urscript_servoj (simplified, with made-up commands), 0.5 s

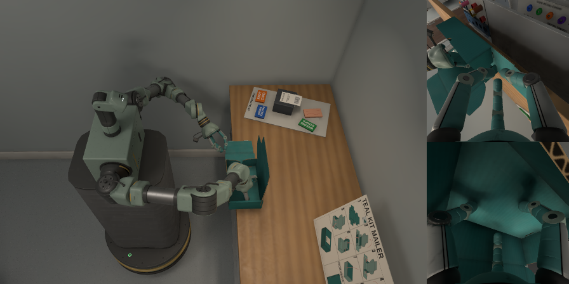R joints 102 15 -128 86 -96 50 137, 587 -52 874, 22 17 -96, -15 98 14, 81, tips 0 -49 146, 42 25 146, -42 24 147. L joints 21 56 -37 127 66 -47 16, 472 163 900, 57 -64 -51, -33 38 -86, 12, tips 0 14 147, 12 -7 146, -12 -7 146. Torso joints 363. Base. Camera 438 -803 2356, -1 57 -82, 100 1 0
right: servoj([1.7859, 0.2664, -2.2326, 1.4997, -1.6673, 0.8706, 2.3926])
right: rq_move(109)
right: set_thumb([0.000, -0.049, 0.146])
right: set_index([0.042, 0.025, 0.146])
right: set_middle([-0.042, 0.024, 0.147])
left: servoj([0.3581, 0.9850, -0.6397, 2.2141, 1.1591, -0.8132, 0.2724])
left: rq_move(234)
left: set_thumb([0.000, 0.014, 0.147])
left: set_index([0.012, -0.007, 0.146])
left: set_middle([-0.012, -0.007, 0.146])
set_torso([0.363])
set_base([0.000, 0.000, 0.0000])

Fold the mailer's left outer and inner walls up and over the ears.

right: servoj([1.7729, 0.2668, -2.2396, 1.4995, -1.6802, 0.8570, 2.4043])
right: rq_move(99)
right: set_thumb([0.000, -0.051, 0.147])
right: set_index([0.048, 0.024, 0.148])
right: set_middle([-0.042, 0.025, 0.146])
left: servoj([-0.2122, 0.3616, -0.3015, 2.2664, 0.1159, -0.7834, 0.5654])
left: rq_move(233)
left: set_middle([-0.013, -0.007, 0.147])
set_base([0.000, 0.000, 0.0003])
